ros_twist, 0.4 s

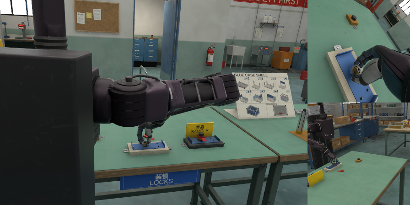R 468 -187 38, 0 -1 -100, 71 70 -1, 22, tips 12 22 104, 20 57 105, 5 57 105, -9 36 47, -18 35 43. Base. Camera -447 -227 504, 95 1 -30, 3 -100 5

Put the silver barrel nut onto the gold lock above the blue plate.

twist: {linear: {x: 0.003, y: 0.000, z: 0.000}, angular: {x: 0.00, y: -0.01, z: -1.64}}
gripper: {position: 0.007}
thumb: {thumb_x: 0.003, thumb_y: 0.001, thumb_z: 0.002}
index: {index_x: -0.001, index_y: -0.003, index_z: 0.000}
middle: {middle_x: 0.000, middle_y: 0.000, middle_z: 0.000}
ring: {ring_x: 0.000, ring_y: 0.000, ring_z: 0.000}
little: {little_x: 0.000, little_y: 0.000, little_z: 0.000}
cmd_vel: {linear: {x: 0.000, y: 0.000}, angular: {z: 0.000}}
